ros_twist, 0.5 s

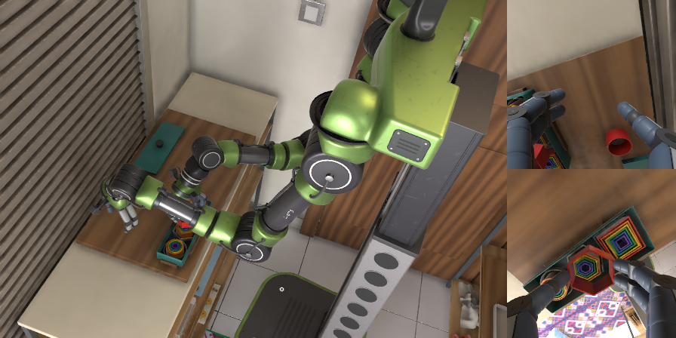R 454 148 944, 0 -2 -100, -39 -92 2, 56, tips 0 -36 145, 12 36 146, -12 36 147. L 604 267 957, -1 0 -100, 96 -27 -1, 69, tips 0 43 145, 12 -42 147, -12 -42 147. Base. Camera 5 901 2162, 22 -62 -75, -89 -44 11

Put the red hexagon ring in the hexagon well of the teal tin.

right_twist: {linear: {x: 0.000, y: 0.005, z: -0.003}, angular: {x: 0.01, y: -0.01, z: 0.00}}
right_gripper: {position: 0.041}
right_thumb: {thumb_x: 0.000, thumb_y: 0.000, thumb_z: 0.000}
right_index: {index_x: 0.000, index_y: 0.000, index_z: 0.000}
right_middle: {middle_x: 0.000, middle_y: 0.000, middle_z: 0.000}
left_twist: {linear: {x: 0.000, y: 0.000, z: 0.001}, angular: {x: 0.00, y: 0.00, z: 0.00}}
left_gripper: {position: 0.069}
left_thumb: {thumb_x: 0.000, thumb_y: 0.000, thumb_z: 0.000}
left_index: {index_x: 0.000, index_y: 0.000, index_z: 0.000}
left_middle: {middle_x: 0.000, middle_y: 0.000, middle_z: 0.000}
cmd_vel: {linear: {x: 0.000, y: 0.000}, angular: {z: 0.000}}
